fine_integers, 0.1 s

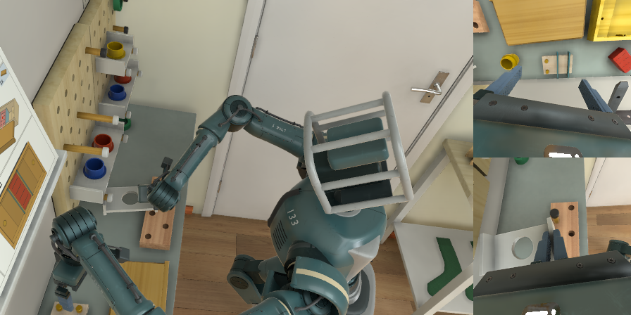R 500 -40 136, 31 -59 -74, -89 -46 0, 8. L 511 328 243, 0 0 -100, 0 100 0, 110. Base. Camera 228 693 1133, 6 -69 -72, -94 -28 18
49983,-4000,13556,22484,-13627,8700,789,51110,32840,24308,1,-31406,18,11000,0,0,0

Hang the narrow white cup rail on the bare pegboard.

46556,-5382,17600,23455,-12298,9117,39,51080,32832,24302,0,-31415,8,11000,24,7,4
